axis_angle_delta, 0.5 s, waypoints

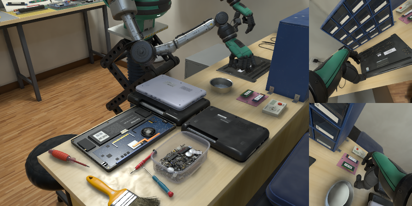R 564 -100 109, 1 1 -100, 98 -19 1, 22, tips 17 21 106, 17 73 107, 6 43 74, -10 40 66, -21 39 60. L 425 287 161, 3 0 -100, -100 1 -3, 40, tips 15 -20 124, 23 -74 125, 6 -74 125, -10 -40 66, -21 -39 60. Base. Camera 870 -1137 584, -50 70 -51, 82 57 -2

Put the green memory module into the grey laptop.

right position: 5.2 1.9 -4.6; rotation: -0.09 0.28 0.96 1.1; thumb: 0.0 0.0 0.0; index: 0.0 0.1 0.1; middle: 0.0 0.0 0.0; ring: 0.0 0.0 0.0; little: 0.0 0.0 0.0
left position: 0.0 0.0 0.0; gripper: 4.0; thumb: 0.0 0.1 0.0; index: 0.0 0.0 0.0; middle: 0.0 0.0 0.0; ring: 0.0 0.0 0.0; little: 0.0 0.0 0.0
base: 0.0 0.0 0.0
